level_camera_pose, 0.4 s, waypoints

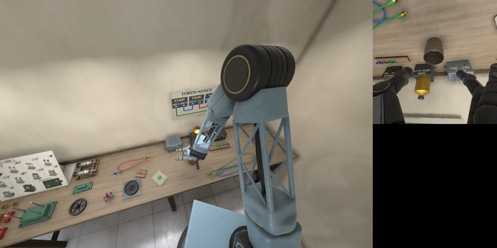R 56 814 495, -3 88 47, -100 0 -7, 108, tips 0 -67 176, 30 125 157, 0 64 178, -30 125 157. Base. Head 15 45. Camera 1828, 0 71 71, 100 0 0
R514704374497588547400500493108t500500500i500500500m500500500r500500500 B500500500 E500500

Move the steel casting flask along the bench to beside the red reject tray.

R514703373497588547400500493108t500500501i500500501r500501500 B512500500
